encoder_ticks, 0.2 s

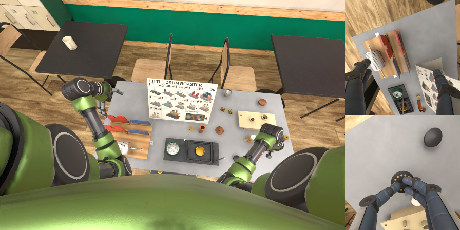R joints 40 -7 98 -39 -77 -107, 309 -504 83, -1 -1 -100, 33 95 -1, 5, tips 0 -12 145, 12 9 146, -12 10 147. L joints 31 -3 128 32 -98 138, 423 355 285, 0 0 -100, 92 -40 0, 126, tips 0 75 145, 12 -74 147, -12 -74 147. Torso joints 782. Base. Camera 92 6 957, 40 4 -91, 10 -100 0
2506,1963,3164,1608,1171,831,5,0,-12,145,12,9,146,-12,10,147,2396,2018,3507,2411,933,3623,126,0,75,145,12,-74,147,-12,-74,147,782,0,0,2048

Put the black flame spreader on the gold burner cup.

2389,1888,3250,1620,1171,813,0,0,-6,142,12,3,144,-12,3,144,2396,2018,3507,2412,933,3622,126,0,75,145,12,-74,147,-12,-74,147,782,0,0,2048
